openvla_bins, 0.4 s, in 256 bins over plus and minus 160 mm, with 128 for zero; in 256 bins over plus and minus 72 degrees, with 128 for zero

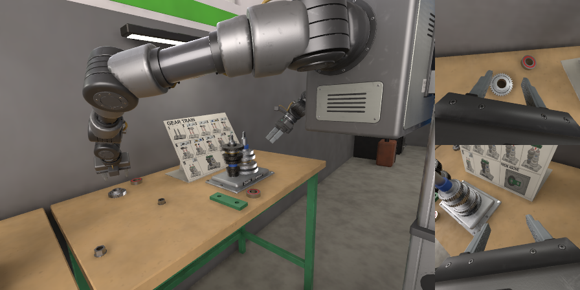R 270 -31 1107, -66 73 16, 0 -22 98, 76. L -396 117 847, -24 57 79, 91 -14 38, 63. Base. Camera 358, -6 -97 -22

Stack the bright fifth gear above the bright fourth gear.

128 128 128 128 128 128 177 124 133 129 128 128 128 145 128 128 128
